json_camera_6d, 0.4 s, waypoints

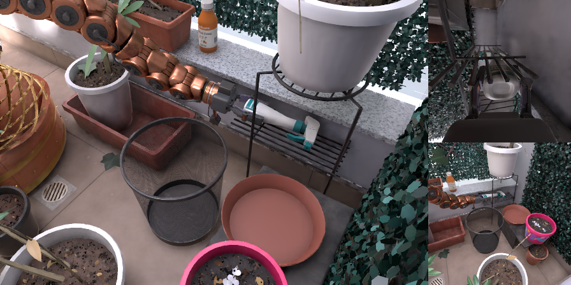R 126 -81 906, 92 37 -13, 36 -66 66, 50. Camera 919, -1 -66 -75
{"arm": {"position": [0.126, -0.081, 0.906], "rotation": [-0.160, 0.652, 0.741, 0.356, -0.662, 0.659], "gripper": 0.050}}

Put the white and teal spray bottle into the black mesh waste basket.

{"arm": {"position": [0.117, -0.086, 0.905], "rotation": [-0.161, 0.655, 0.739, 0.332, -0.669, 0.665], "gripper": 0.041}}
